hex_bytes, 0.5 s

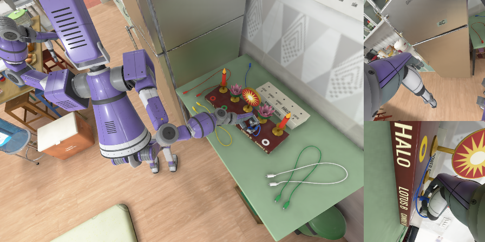R 255 867 416, 65 40 -65, 70 1 71, 2, tips 17 34 106, 19 57 108, 6 45 62, -10 43 55. L -712 495 771, 0 100 0, -51 0 -86, 96, tips 15 12 123, 21 -106 124, 4 -106 125, -13 -107 122. Base. Camera 924, -14 85 50, 99 17 0

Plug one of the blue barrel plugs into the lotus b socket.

8407AB711800800800FE77EE7FD803800800800800800800800800800800800800800800800000800800800800800800800800800800800800800800800
